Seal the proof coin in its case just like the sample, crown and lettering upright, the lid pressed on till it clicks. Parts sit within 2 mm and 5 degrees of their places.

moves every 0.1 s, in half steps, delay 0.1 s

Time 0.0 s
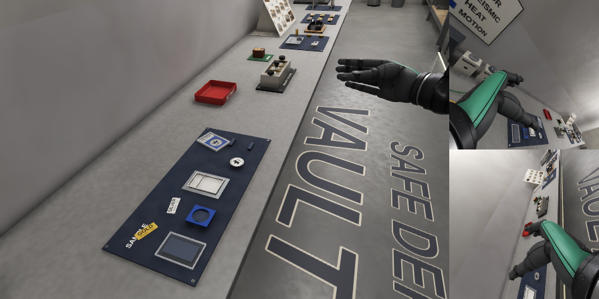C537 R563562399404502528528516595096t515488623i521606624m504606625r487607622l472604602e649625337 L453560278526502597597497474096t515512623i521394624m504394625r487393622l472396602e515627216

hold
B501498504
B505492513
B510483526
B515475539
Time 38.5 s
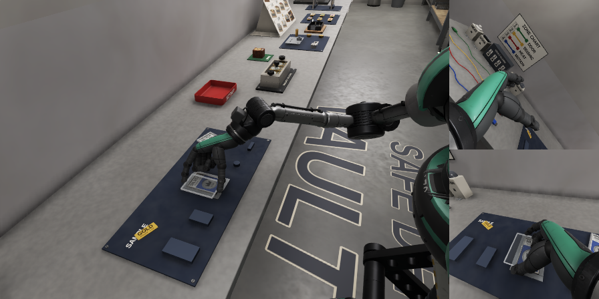C537 R485625386477579443408501539056t515498625i515595625m506544567r490542559l478541554e598612429 L482560253464502593593497536096t515512623i521394624m504394625r487393622l472396602e569627240

R507504522
R505504514
R503504505
hold
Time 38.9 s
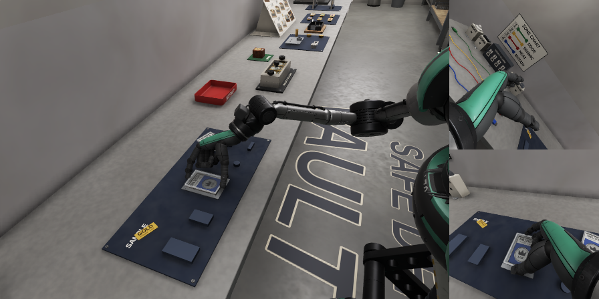C537 R486626390476579443408501539056t515498625i515595625m506544567r490542559l478541554e600611430 L482560253464502593593497536096t515512623i521394624m504394625r487393622l472396602e569627240

R500500500
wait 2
R500502500
R500506500
R500506500
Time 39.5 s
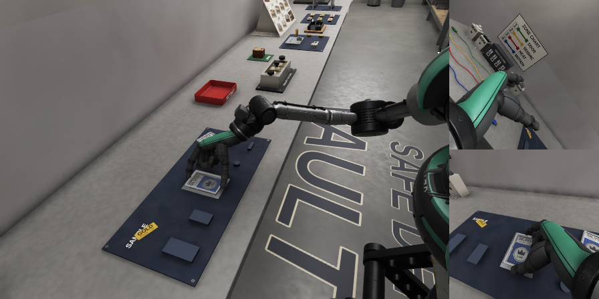C537 R486626390476579443408501539056t515498625i515595625m506544567r490542559l478541554e600611430 L482560253464502593593497536096t515512623i521394624m504394625r487393622l472396602e569627240

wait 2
Rt500505501i501495501
Rt500502500i500498500
Rt500499500i500501500
Rt500499500i500501500
Rt500498500i500502500
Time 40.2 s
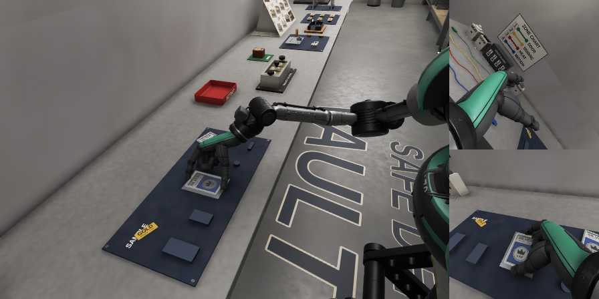C537 R486627390477579443408501539059t515496624i515596625m506544567r490542559l478541554e600612430 L482560253464502593593497536096t515512623i521394624m504394625r487393622l472396602e569627240

Rt500498500i500502500
Rt500495500i500506500m500500501r500500501l500500501
Rm500500504r500499503l500500502
Rm500500505r500498503l500500503
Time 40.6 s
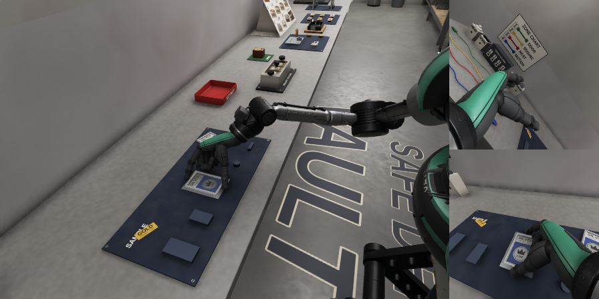C537 R486627390477579443408501539066t515492624i515602625m506544568r490541560l478541555e600612430 L482560253464502593593497536096t515512623i521394624m504394625r487393622l472396602e569627240

Rm500500505r500498503l500500502
Rm500500504r500499503l500500502
R500494500
R500488500r500501503l501498503
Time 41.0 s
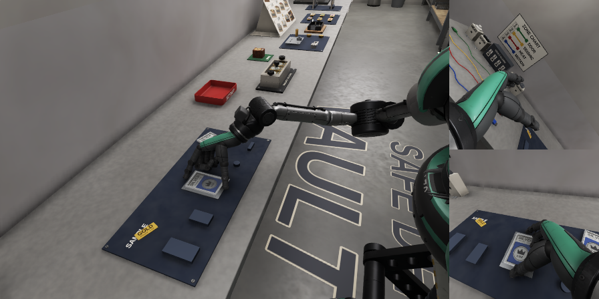C537 R486627390477579443408501539067t515491624i515602625m506544574r490539564l478541557e600611430 L482560253464502593593497536096t515512623i521394624m504394625r487393622l472396602e569627240

R500482500
R500482500l500499501
hold
hold
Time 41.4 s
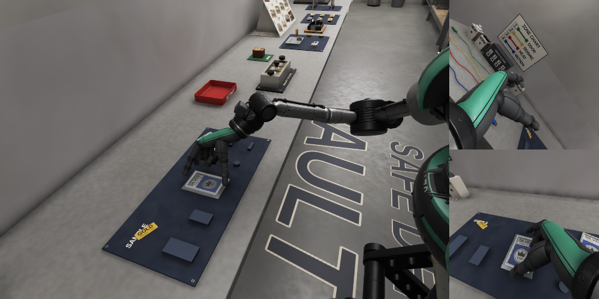C537 R486624390476579443408501539067t515491624i515602625m506544574r490540566l478539559e600611430 L482560253464502593593497536096t515512623i521394624m504394625r487393622l472396602e569627240

hold
Rt500507501i500492501l501500501
Rt500512500i500486498
Rt500512499i500486496
Rt500510494i500489489
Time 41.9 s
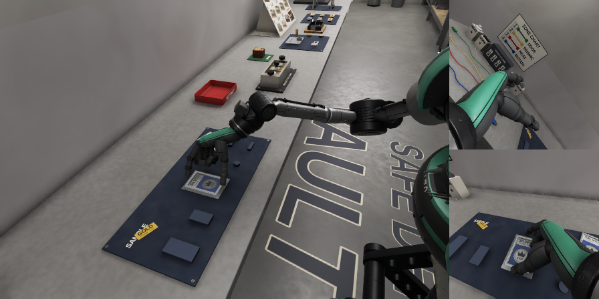C537 R486624390477579443408501539049t515502624i515589623m506544574r490540566l479539560e600611430 L482560253464502593593497536096t515512623i521394624m504394625r487393622l472396602e569627240

Rt500508491i500495492
Rt500504493
Rt500503494
Rt500500498
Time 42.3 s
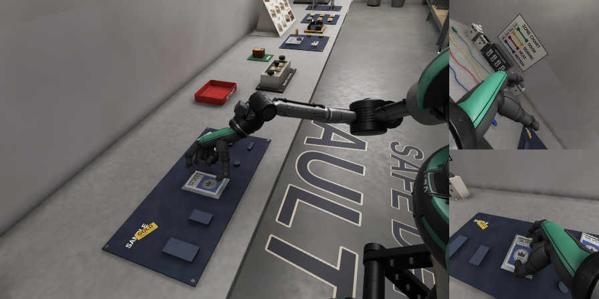C537 R486624390477579443408501539039t515510616i515584615m506544574r490540566l479539560e600611430 L482560253464502593593497536096t515512623i521394624m504394625r487393622l472396602e569627240

R500500498t499501498
R499506496t500500499
R499510494
R499510494
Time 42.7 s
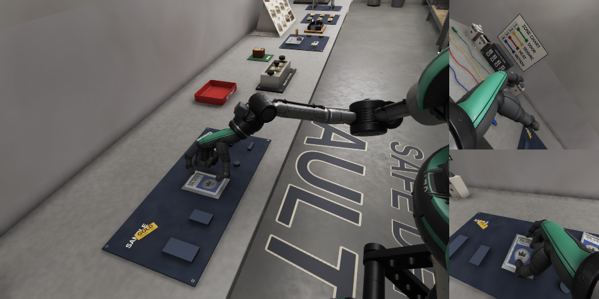C537 R486625390477579443408501539038t515510614i515584615m506544574r490540566l479539560e600611430 L482560253464502593593497536096t515512623i521394624m504394625r487393622l472396602e569627240

R499510496
R499510498
R498510500
R500510498
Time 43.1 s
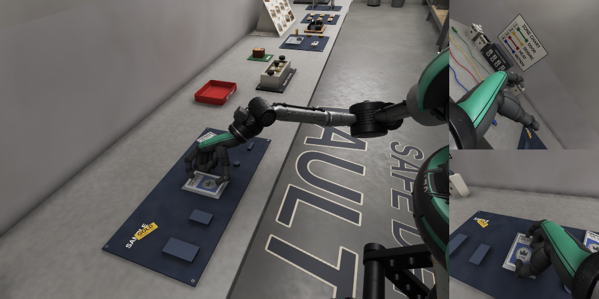C537 R486627389476579443408501539038t516510614i515583615m506544574r490540566l479539560e600612429 L482560253464502593593497536096t515512623i521394624m504394625r487393622l472396602e569627240

R500512498
R499516498t499500500
R499518498
R499520496i499500500
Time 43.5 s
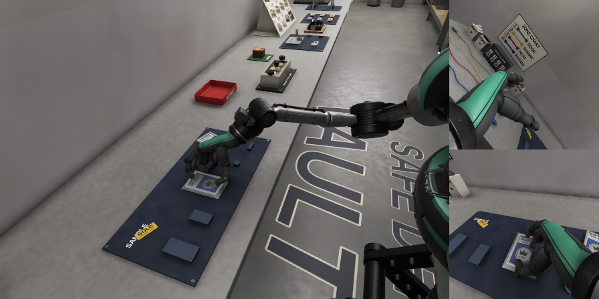C537 R486627389476579443408500539038t516510614i516583615m506544574r490540566l479539560e600612429 L482560253464502593593498536096t515512623i521394624m504394625r487393622l472396602e569627240

R499522496
Rt498501500
Rt497501501
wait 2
R499512498
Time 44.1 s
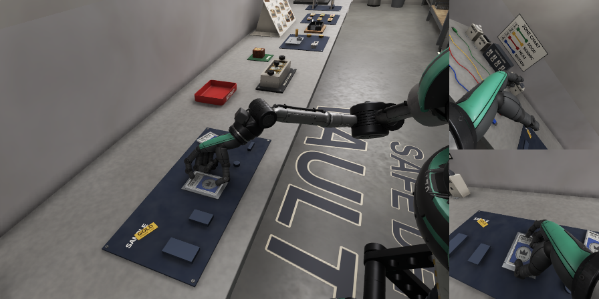C537 R486627389476579443408500539038t516510613i516583614m506544574r490540566l479539560e600612429 L482560253464502593593498536096t515512623i521394624m504394625r487393622l472396602e569627240

R500506498t496501501i498500501
R500498500t496501501
R500492500i499500501
R501488502
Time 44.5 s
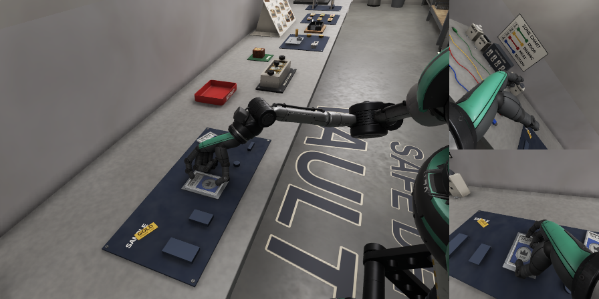C537 R486626389477579443408501539038t513511614i514583615m506544574r490540566l479539560e599612429 L482560253464502593593497536096t515512623i521394624m504394625r487393622l472396602e569627240

R501482502t499500500
R500482500t502500500i501500500
R500486500
R500492500
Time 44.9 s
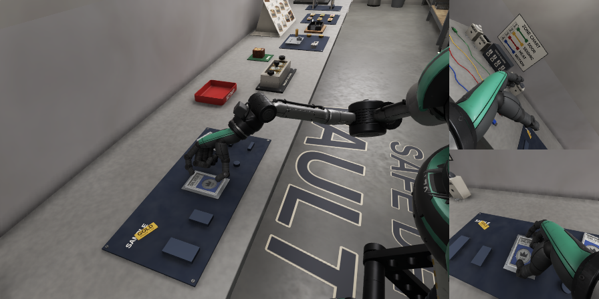C537 R486623389476579443408501539038t514511615i515583615m506544574r490540566l479539560e599611430 L482560253464502593593497536096t515512623i521394624m504394625r487393622l472396602e569627240

Rt501499499
hold
hold
R502480499t501496506i500506508
R506460499t500491511i500508510
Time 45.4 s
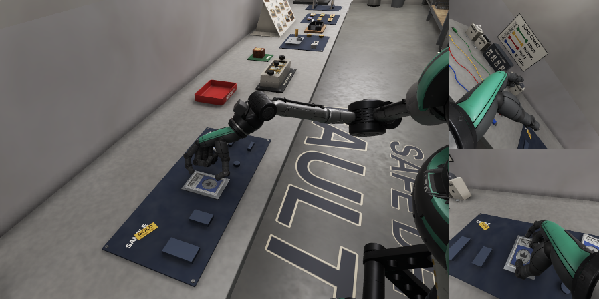C537 R486621389476579443408501539040t515509615i515585617m506544574r490540566l479539560e598611430 L482560253464502593593497536096t515512623i521394624m504394625r487393622l472396602e569627240

R518444502t500487509i500510508
R534438504t498490505i500507503
R558438506t502495501i500506501e532474530
R581444507t502497500e554470538
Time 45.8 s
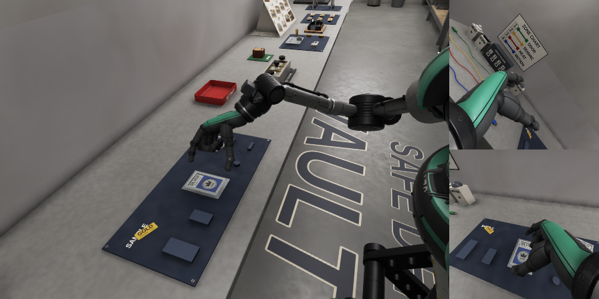C537 R494608390476579444408501540059t514497624i515597625m506544574r490540566l479539560e601606434 L482560253464502593593497536096t515512623i521394624m504394625r487393622l472396602e569627240

R595458509t500499500
R600472510t499499500
R593484508
R581494506
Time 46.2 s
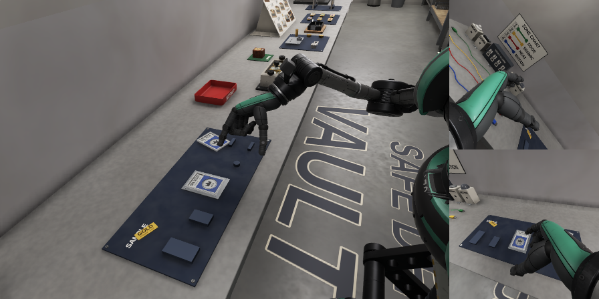C537 R514601392476579444408501540061t515496624i515599626m506544574r490540566l479539560e620599441 L482560253464502593593497536096t515512623i521394624m504394625r487393622l472396602e569627240

R563504503
R545510503
R524508502
hold
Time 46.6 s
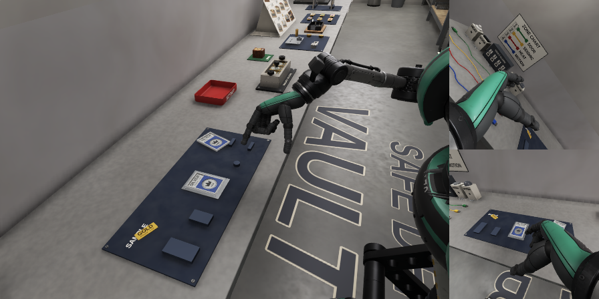C537 R524603392476579443408501540061t515496624i515599626m506544574r490540566l479539560e633593443 L482560253464502593593497536096t515512623i521394624m504394625r487393622l472396602e569627240

hold
hold
hold
hold
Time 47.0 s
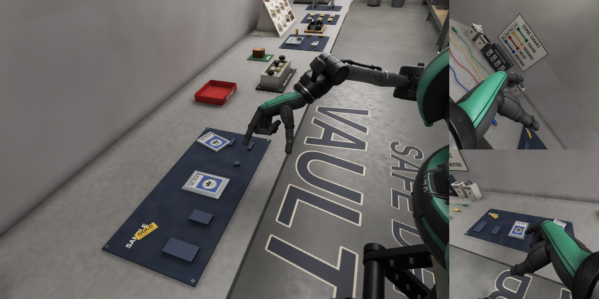C537 R524603392476579443408501540061t515496624i515599626m506544574r490540566l479539560e633592443 L482560253464502593593497536096t515512623i521394624m504394625r487393622l472396602e569627240

hold
hold
hold
hold
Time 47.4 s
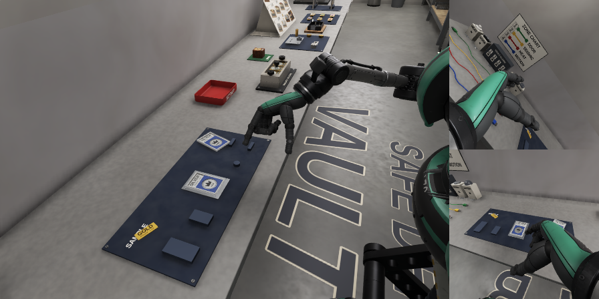C537 R524603392476579443408501540061t515496624i515599626m506544574r490540566l479539560e633592443 L482560253464502593593497536096t515512623i521394624m504394625r487393622l472396602e569627240

hold
hold
hold
hold
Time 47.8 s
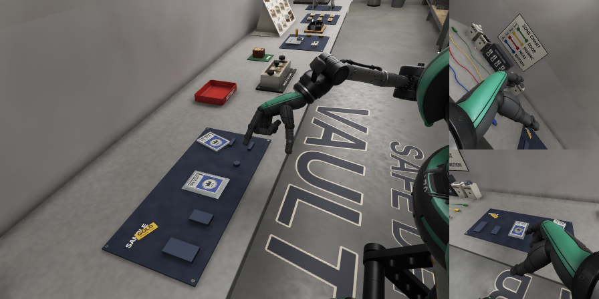C537 R524603392476579443408501540061t515496624i515599626m506544574r490540566l479539560e633592443 L482560253464502593593497536096t515512623i521394624m504394625r487393622l472396602e569627240

done
